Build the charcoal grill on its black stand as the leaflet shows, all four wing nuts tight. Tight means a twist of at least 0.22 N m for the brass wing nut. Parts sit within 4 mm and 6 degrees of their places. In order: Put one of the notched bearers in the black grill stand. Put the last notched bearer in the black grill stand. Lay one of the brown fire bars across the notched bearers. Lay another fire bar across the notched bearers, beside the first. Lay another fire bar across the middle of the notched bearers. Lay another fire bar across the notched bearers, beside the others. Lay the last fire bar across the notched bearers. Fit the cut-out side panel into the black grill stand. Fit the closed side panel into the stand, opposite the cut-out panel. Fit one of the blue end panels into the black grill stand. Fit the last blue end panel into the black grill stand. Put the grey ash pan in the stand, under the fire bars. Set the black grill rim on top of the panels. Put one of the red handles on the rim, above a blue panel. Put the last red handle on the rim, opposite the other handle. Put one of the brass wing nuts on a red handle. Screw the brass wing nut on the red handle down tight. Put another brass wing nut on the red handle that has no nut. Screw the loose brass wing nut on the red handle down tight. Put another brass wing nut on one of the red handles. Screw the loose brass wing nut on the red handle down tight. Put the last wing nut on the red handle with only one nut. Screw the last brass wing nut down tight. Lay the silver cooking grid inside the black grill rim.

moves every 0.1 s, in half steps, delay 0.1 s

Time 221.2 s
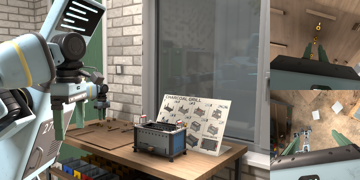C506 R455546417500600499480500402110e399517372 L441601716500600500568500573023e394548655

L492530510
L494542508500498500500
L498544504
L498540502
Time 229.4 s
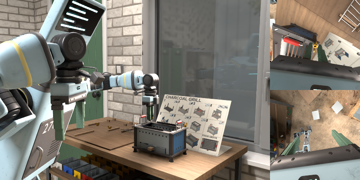C506 R455546417500600499480500402110e399516372 L519580618499600499547501588019e451531654

L500474500
L500492500
hold
hold
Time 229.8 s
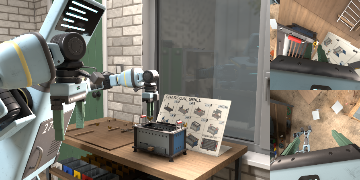C506 R455546417500600499480500402110e399516372 L519575618499600499547501588019e451531654

L487500479500500500481
L478504463
L483520473
L492534494
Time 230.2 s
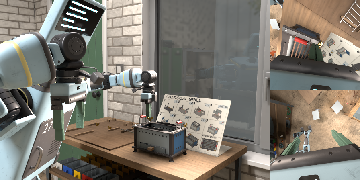C506 R455546417500600499480500402110e399516372 L516576613500600499547501588000e451531654

L485528521
L478510543
L497500552
L528500547
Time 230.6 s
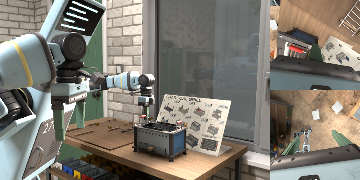C506 R455546418500600499480500402110e399517372 L513580619499600499547501588000e447532656

L551500525
L558500495e553488481
L544500464
L521500445
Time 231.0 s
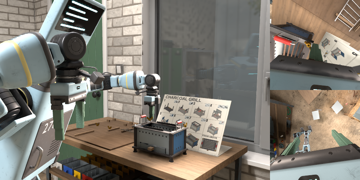C506 R455546418500600499480499402110e399516372 L523580622499600499547501588000e452531654

L483502445
L458500460
L444500493
L447500523
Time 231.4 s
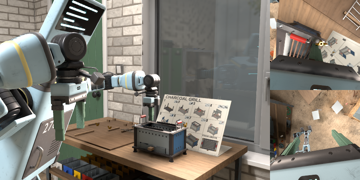C506 R455546417500600500480500402110e399516372 L519580612500600500548501588000e454530652

L470500547
L501500556
L534500546500500502500
L553502525
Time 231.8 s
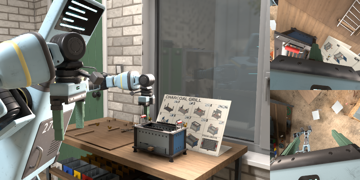C506 R455546417500600500480500402110e399516372 L515580621499600499547501588000e446532656

L555502489
L542500460
L513498445
L481500447
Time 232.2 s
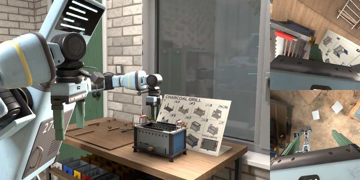C506 R455546418500600499480499402110e399516372 L525580618499600499548501588000e455531652

L454500466
L442500495
L452502530
L473502553
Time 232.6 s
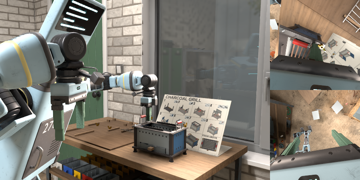C506 R455546417500600500480500402110e399516372 L516580613499600500548501588000e451531654

L507502556
L536500544
L553500517
L557500485e551490480
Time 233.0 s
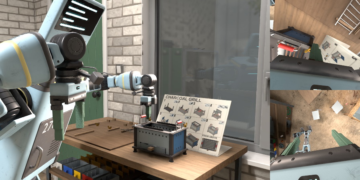C506 R455546417500600500480500402110e399516372 L518581623499600499547502588000e447532655

L536500456e547488480
L509498442
L472500451
L449500469
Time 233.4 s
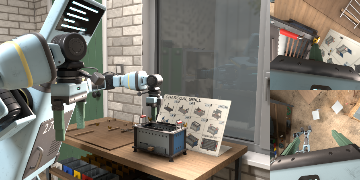C506 R455546418500600499480499402110e399517372 L524581614499600499548501588000e456530652

L444502505
L452502534
L477502551
L511500557
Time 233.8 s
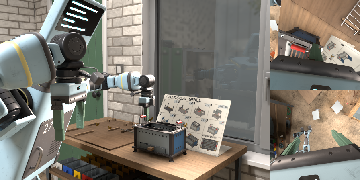C506 R455546417500600500480500402110e399517372 L513581617499600499548501588000e448532655

L542500540
L559502513
L553500477
L534500454
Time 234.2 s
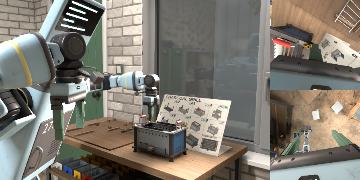C506 R455546418500600499480499402110e399517372 L522581623498600499547502588000e450531654

L499500446
L470496454
L471478473
L484464491
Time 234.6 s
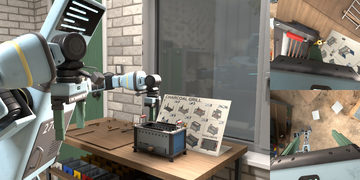C506 R455546418500600499480499402110e399517372 L521580613499600499548501588000e455531652

L494472500
hold
hold
hold
L497500520500460500525
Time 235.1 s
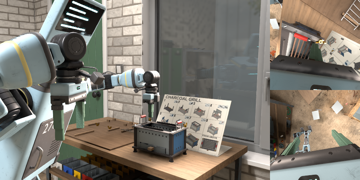C506 R455546417500600499480499402110e399517372 L520576612499600499548501588000e454530652

L494500538500420500500
L497500530500406500500
L500500510500406500500
L500500500500404500500
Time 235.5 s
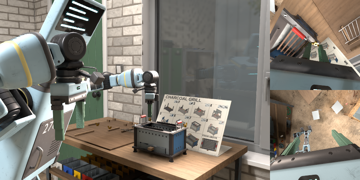C506 R455546418500600499480499402110e399517372 L519576618499600499503501600025e451531654

L500500500502404500500e496496504
L500500500502406500500
L502502500500412498500
L500518500500444500500
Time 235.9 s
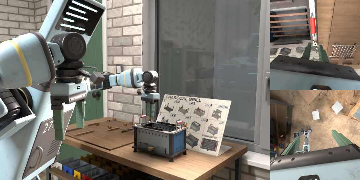C506 R455546417500600499480500402110e399516372 L519576618500600499437501578025e451530654

L500528500500480500500
L500526500
L500516500
L500508500
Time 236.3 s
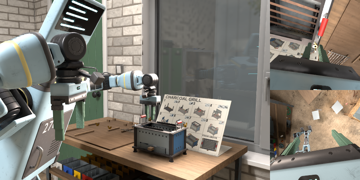C506 R455546417500600499480500402110e399516372 L519580618501600499420501560025e450531654

hold
hold
L500500500500500500475
hold
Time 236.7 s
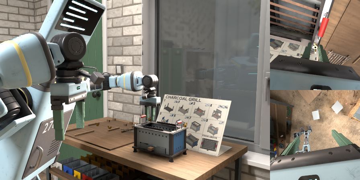C506 R455546417500600499480500402110e399516372 L519581618501600499420501560025e450531654

hold
hold
L500500498500506500500
L500500498500544500500
